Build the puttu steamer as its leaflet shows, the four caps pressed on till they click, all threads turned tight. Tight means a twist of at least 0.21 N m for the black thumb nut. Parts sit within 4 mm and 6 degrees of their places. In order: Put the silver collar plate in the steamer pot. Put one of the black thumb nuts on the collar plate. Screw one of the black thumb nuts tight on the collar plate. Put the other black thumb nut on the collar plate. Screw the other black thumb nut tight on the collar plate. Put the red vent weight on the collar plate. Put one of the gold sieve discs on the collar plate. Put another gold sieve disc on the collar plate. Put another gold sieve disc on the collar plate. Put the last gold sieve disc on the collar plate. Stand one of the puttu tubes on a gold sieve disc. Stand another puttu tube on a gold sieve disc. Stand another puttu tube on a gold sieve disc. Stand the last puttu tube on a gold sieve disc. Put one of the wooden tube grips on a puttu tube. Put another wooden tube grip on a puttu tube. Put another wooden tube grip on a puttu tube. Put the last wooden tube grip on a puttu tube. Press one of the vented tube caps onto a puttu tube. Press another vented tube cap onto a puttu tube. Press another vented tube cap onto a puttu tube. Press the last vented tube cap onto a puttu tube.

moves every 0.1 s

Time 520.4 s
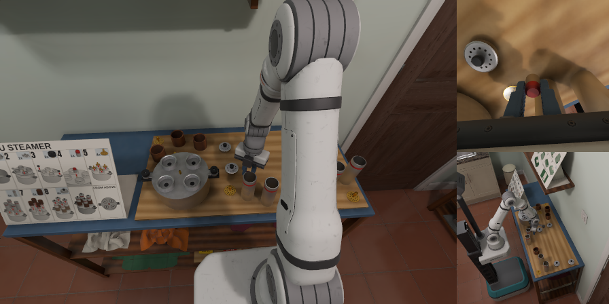C550 R517669363494599488589500455021e527533324

R499446501499499500500
R497446500499497500500
R486451499500494500500
R473458498500491500500
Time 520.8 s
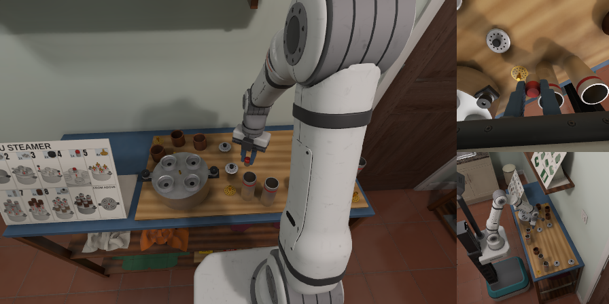C550 R515650363494599488591500458021e527524308

R459471497500489500500
R452483497500489500500
R448494497500488500500
R446500496500487500500
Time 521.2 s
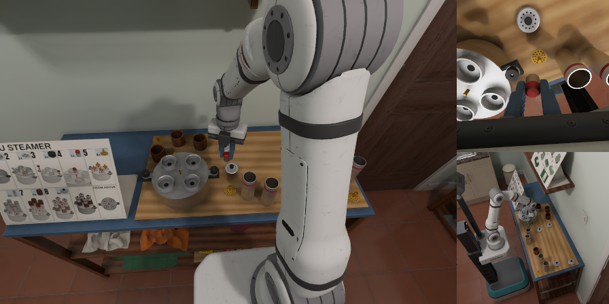C550 R494642361497599487597500475021e521522303

R445504496500487501500
R446505496500487501500
R446506496500488501500
R447507496500488500500
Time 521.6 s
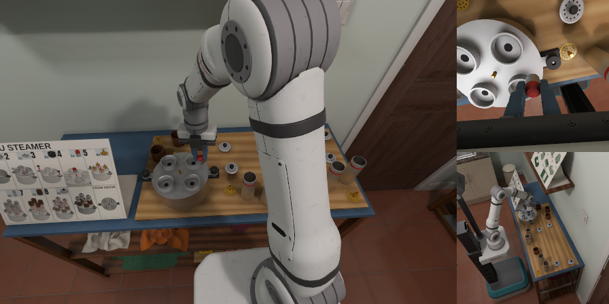C550 R473644359499599487600500493021e511525306

R449509496500489500500
R454511497500491501500
R467515498500494501500
R482516499500496501500
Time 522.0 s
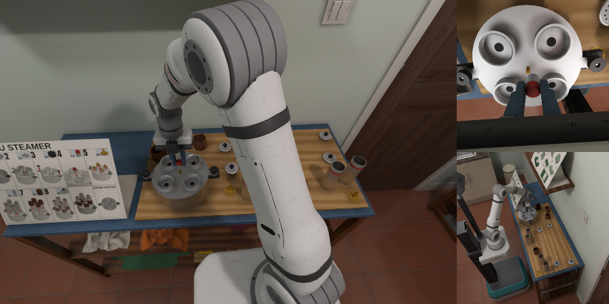C550 R457648358501599487600500504021e501530310

R493511500
hold
hold
hold
hold
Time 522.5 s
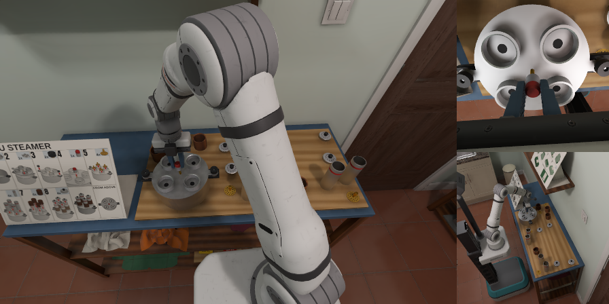C550 R455651358500599487600500506021e499532312

R500503500
R500505500
R500507500
R500507500
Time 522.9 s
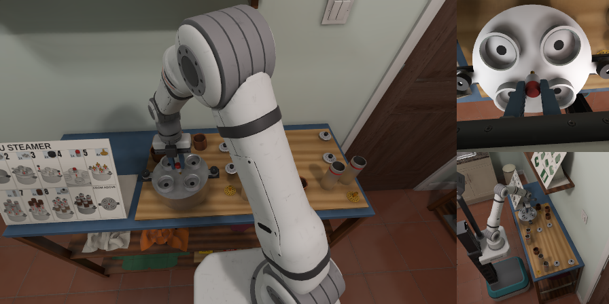C550 R455653358500599487600500505021e498533312

R500509500
R500510500
R500511500
R500510500
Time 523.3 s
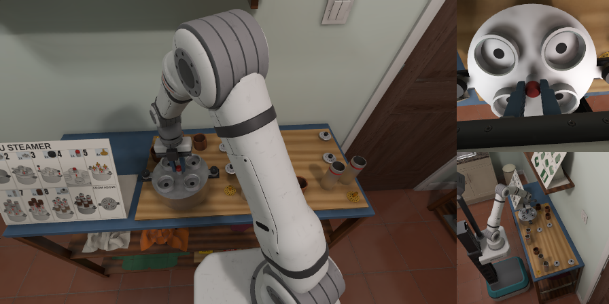C550 R455657358500599487600500505021e497534314

R500508500
R500506500
R500504500
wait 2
R500504500500500500514
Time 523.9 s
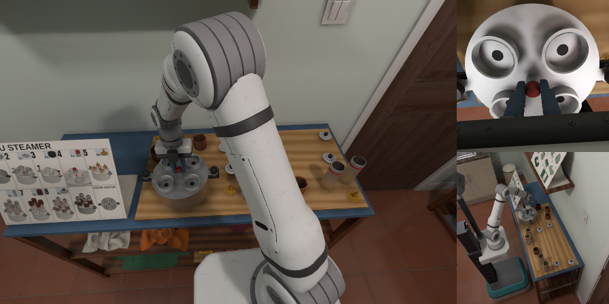C550 R455658359500599487600500505021e496535315

hold
hold
hold
hold
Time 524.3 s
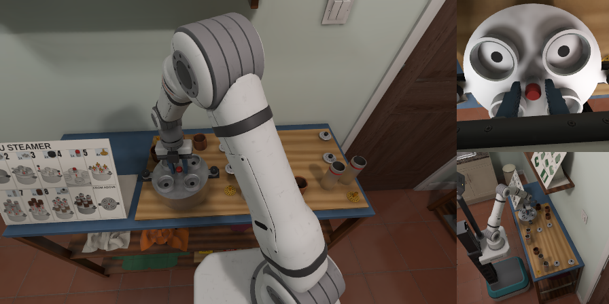C550 R455659358500599487600500505035e496536316

hold
hold
hold
R499483502
R497469508501500500500
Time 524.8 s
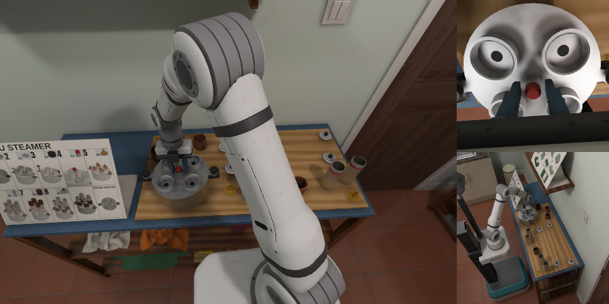C550 R455658358500599486600500505035e496535315

R491469524503500500500
R485484541504500500497
R480502552504500500500
R479513554505500500500
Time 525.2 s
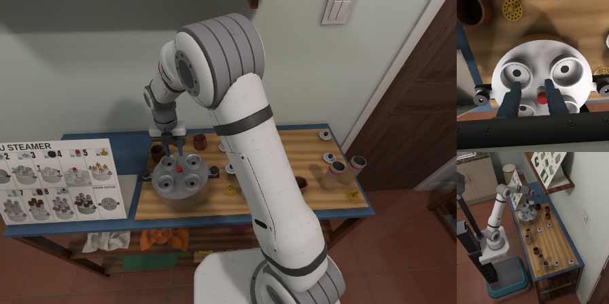C550 R450650373500600491600500506032e495537318

R480521551505500500500
R482527548506500500500
R485536540505500501500
R489541529505500501500
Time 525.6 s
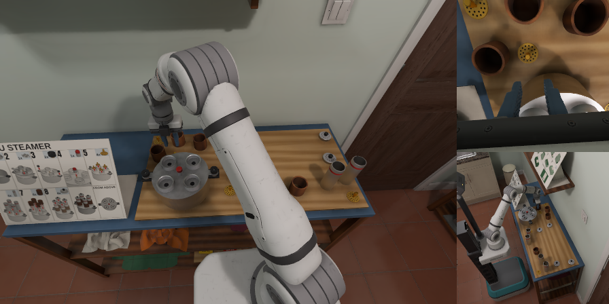C550 R443660392500600497600500506032e488551330

R494539515
R498530506
R500516500
hold
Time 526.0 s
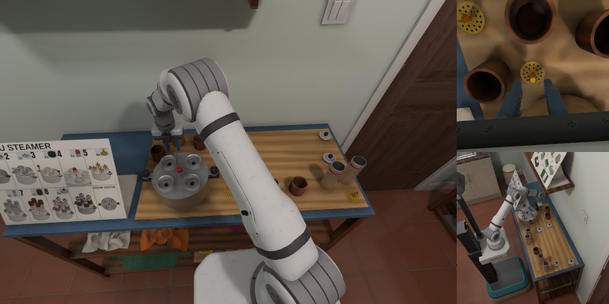C550 R441672396500600500600500506032e485559336

hold
hold
R500500500
R500503500
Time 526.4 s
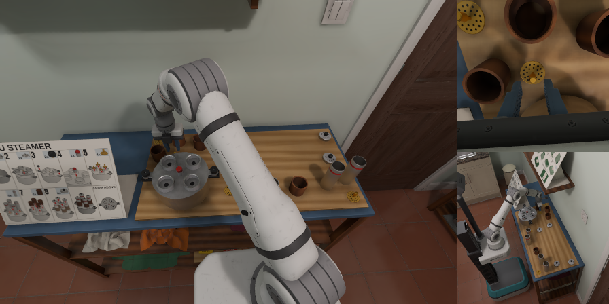C550 R441673396500600500600500506032e485559335

R500509501
R500514501
R501516500
R501514500
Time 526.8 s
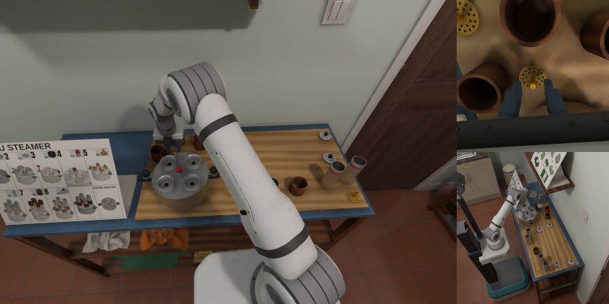C550 R441678396500600500600500506032e484562337

R500511500
R500508500
hold
hold
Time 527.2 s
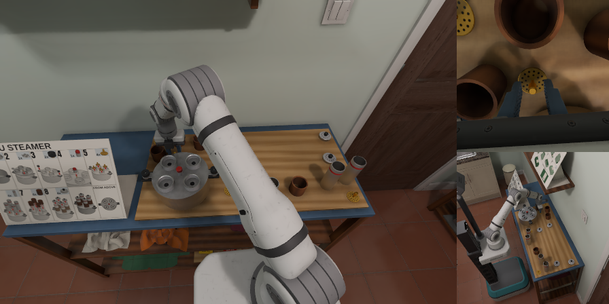C550 R441681396500600500600500506032e483564338

hold
R500500500500500500469
hold
hold
hold
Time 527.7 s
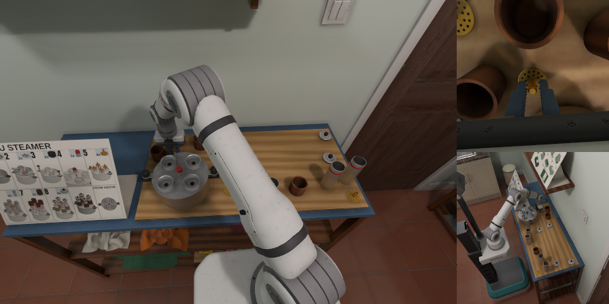C550 R441681396500600500600500506015e483564338

hold
hold
hold
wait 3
R500482500
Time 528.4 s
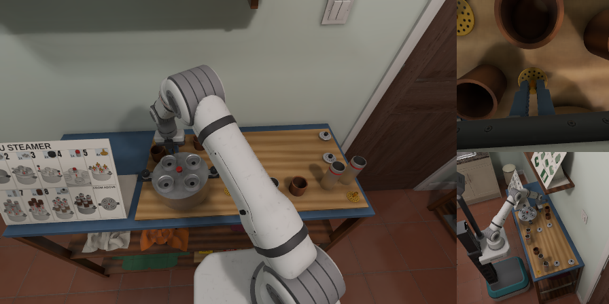C550 R441681396500600500600500506011e483564338

R500464500
R500448500
R501445497
R505445489
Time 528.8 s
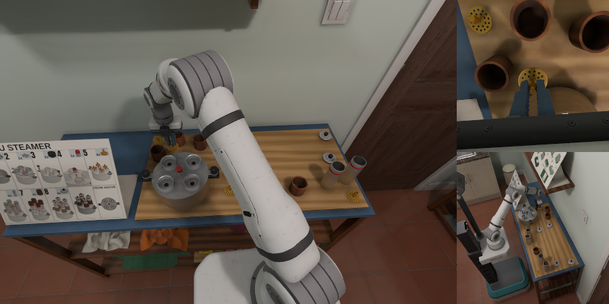C550 R441661395500600500600500506011e487554333

R512450478
R519460466
R523472458
R526484451
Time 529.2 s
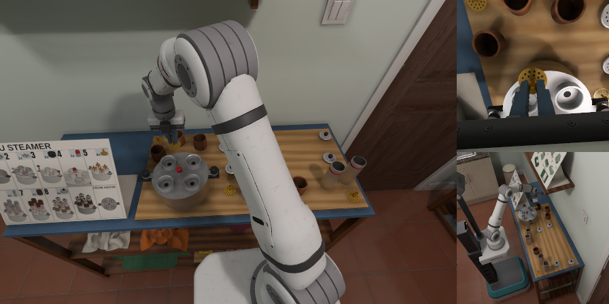C550 R449646381499600501600500506011e495539321

R527491449
R528495448
R528498449
R527501450
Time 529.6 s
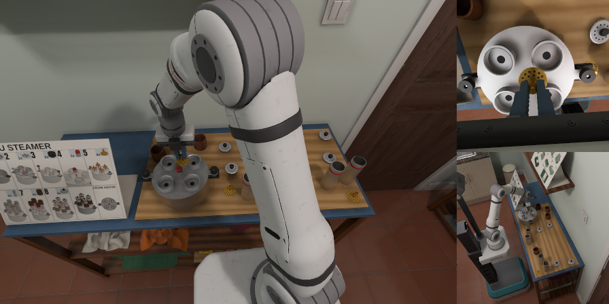C550 R461645360500600501600500505011e503528306

R525504453
R518509466
R511512480
R504510492
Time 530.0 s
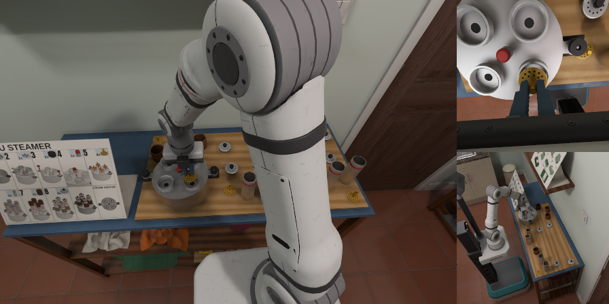C550 R467649348500600500600500505011e508523299

hold
hold
hold
hold
R501504500
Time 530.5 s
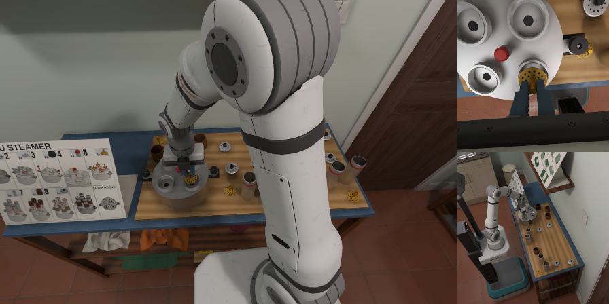C550 R467649348500600500600500505011e508523299

R501508500
R500509500
R500508500
R500508500
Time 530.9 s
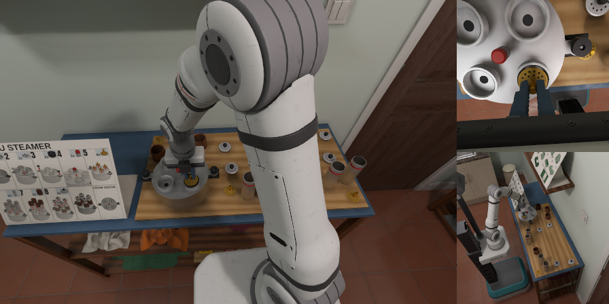C550 R467652348500600500600500505011e506524301

R500510500
R500511500
R500511500
R500509500
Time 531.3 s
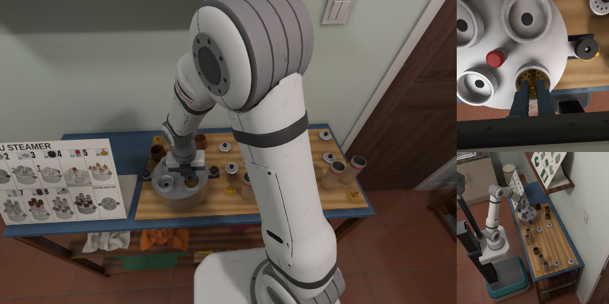C550 R467657348500600500600500505011e504526303

R500507500
hold
hold
R500503500500500500514
hold
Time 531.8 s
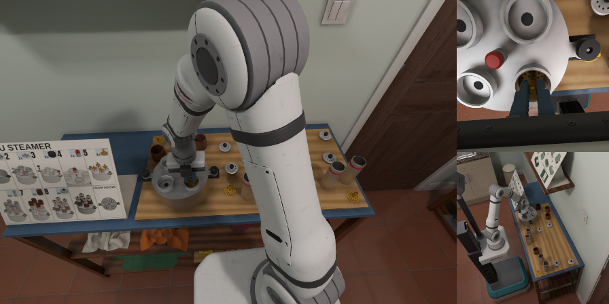C550 R467658348500600500600500505011e504526304

hold
hold
hold
hold
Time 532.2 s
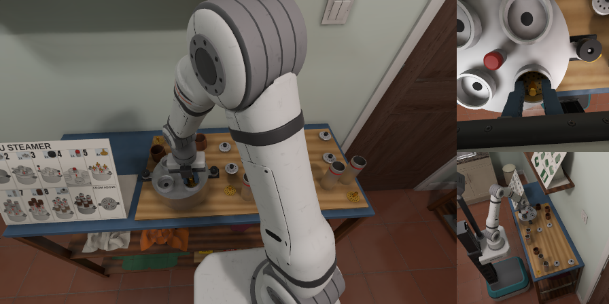C550 R467659348500600500600500505025e503527304

R498484502
R496470507
R486468520
R477479534
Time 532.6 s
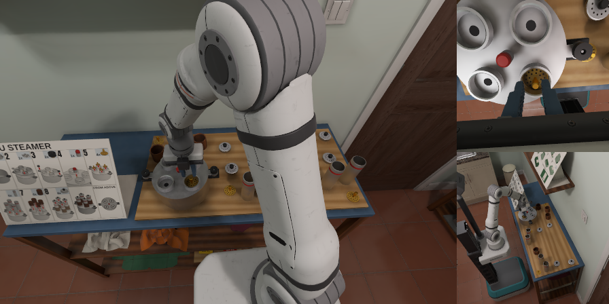C550 R465650352499600501600500506025e505525302

R469493544
R468503546500500500508
R469509545
R469511546
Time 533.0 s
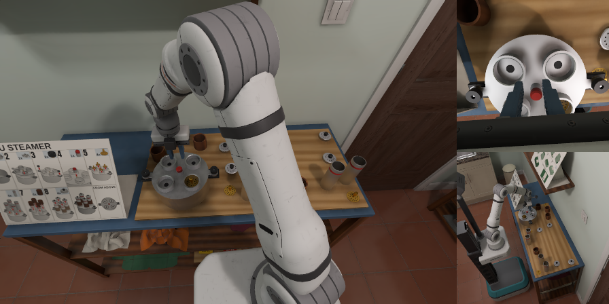C550 R452649369500600500600500506032e498533313

R468512546
R468512545
R468513545
R469513545
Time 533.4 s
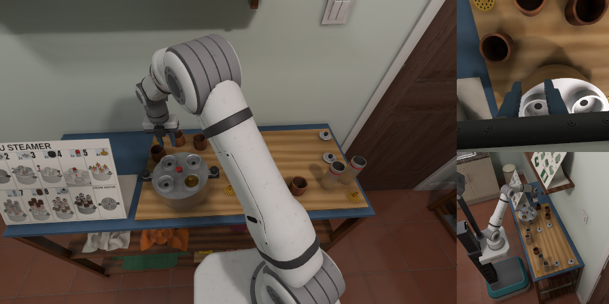C550 R440654388500600500600500506033e488547326

R469513545
R469512545
R469513545
R470515544501501500500
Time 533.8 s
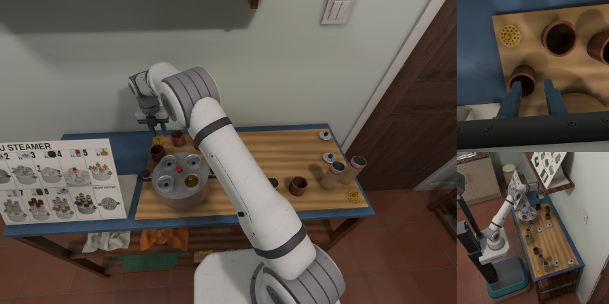C550 R428658403500600500600500506033e480567338

R473520538
R478524532
R485525521
R493524512
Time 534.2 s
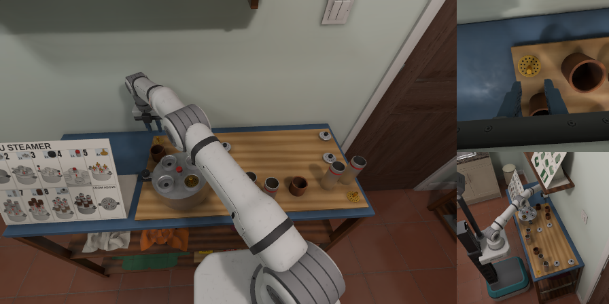C550 R418668419500600500600500505033e474596346

R497516504
R499508501
hold
hold
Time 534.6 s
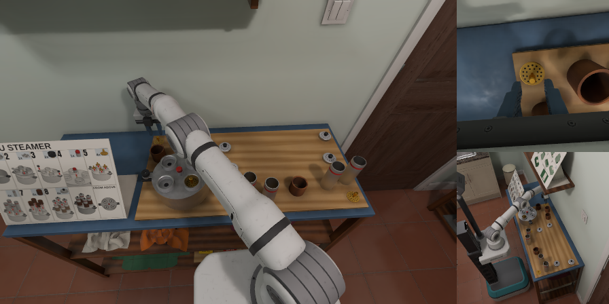C550 R417673420500600500600500505033e473601347

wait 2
R500500500
R500505500
R499510500
R499514500
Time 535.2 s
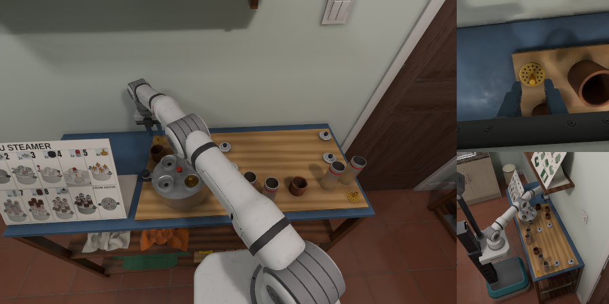C550 R417674420500600500600500505033e473602347

R500515500
R500513500
R500510500
R500506500
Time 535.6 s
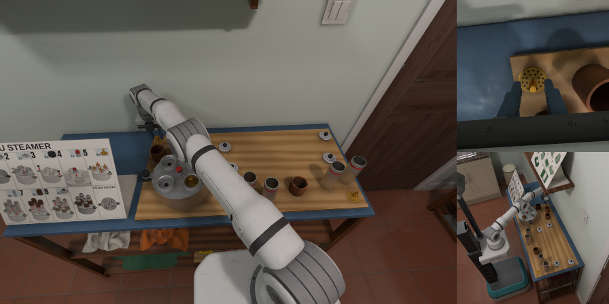C550 R417679420500600500600500505033e473606347

hold
hold
R500499500500500500468
hold
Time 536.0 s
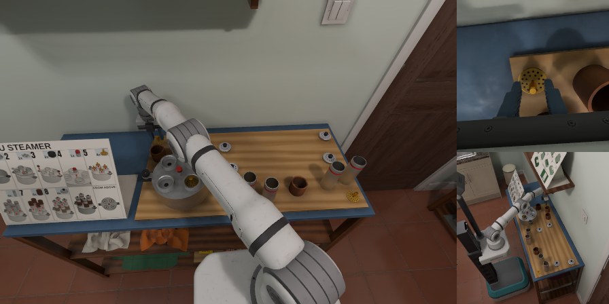C550 R417680420500600500600500505031e473606347

hold
hold
hold
hold
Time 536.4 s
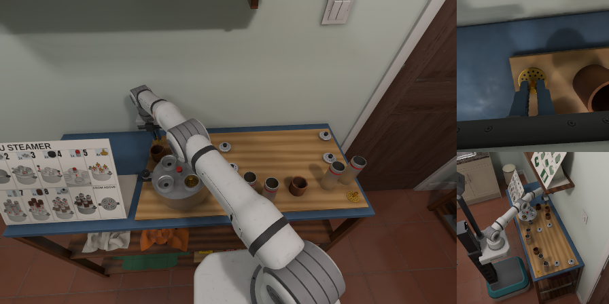C550 R417680420500600500600500505011e473606347

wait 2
R500484500
R500467499
R501451497
R504450491
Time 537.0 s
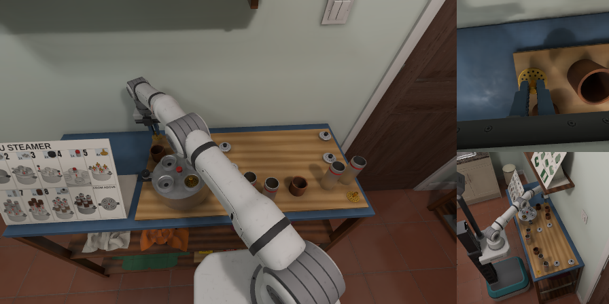C550 R417672420500600501600500505011e473599347

R507453481
R511460470
R515469459
R518478453
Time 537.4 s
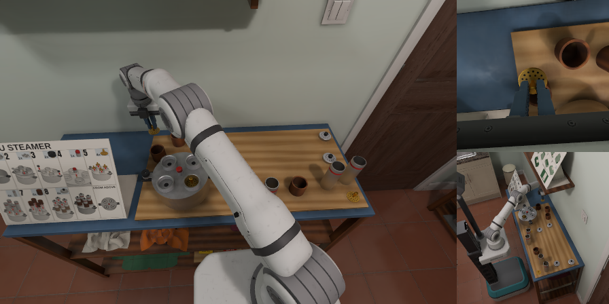C550 R421653409500600501600500505011e477571339

R519486450
R520490449
R520493448
R520493448
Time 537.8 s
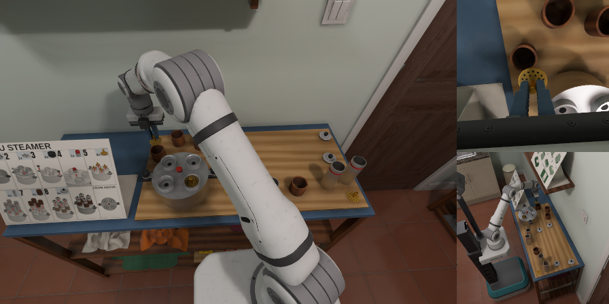C550 R429649388500600501600500505011e484550325

R520493448
R520493448
R520493448
R520494448
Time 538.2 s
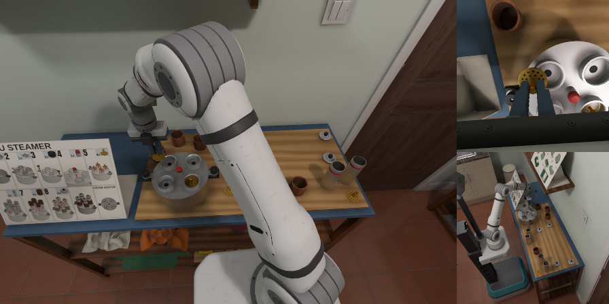C550 R437646368500600501600500505011e491536312

R519496450
R517499453
R513505465
R508511479
